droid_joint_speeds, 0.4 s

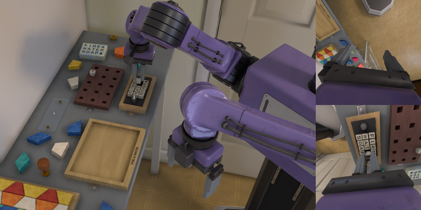R joints 132 7 -81 131 79 -64 35, 142 -551 79, 0 0 -100, 61 -80 0, 15. L joints 132 5 76 82 99 108 -143, 418 -67 280, 0 0 -100, 0 100 0, 94. Torso joints 728. Camera 821 213 973, -50 -49 -71, -73 68 5

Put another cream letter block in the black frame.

[-0.01, 0.07, 0.06, 0.01, 0.05, 0.09, -0.07, 1.00, 0.00, 0.01, 0.00, 0.01, 0.00, 0.00, 0.00, 0.00, 0.000]
